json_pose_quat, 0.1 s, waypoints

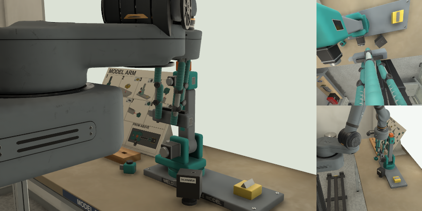R 436 109 203, 0 14 -99, 51 -85 -12, 41. Base. Camera -136 -424 373, 69 70 -19, 71 -71 -1
{"arm": {"position": [0.436, 0.109, 0.203], "rotation": [0.067, -0.963, -0.262, -0.017], "gripper": 0.041}, "base": [0.000, 0.000, 0.000]}

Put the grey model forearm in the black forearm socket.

{"arm": {"position": [0.499, 0.046, 0.253], "rotation": [0.066, -0.953, -0.297, -0.015], "gripper": 0.038}}
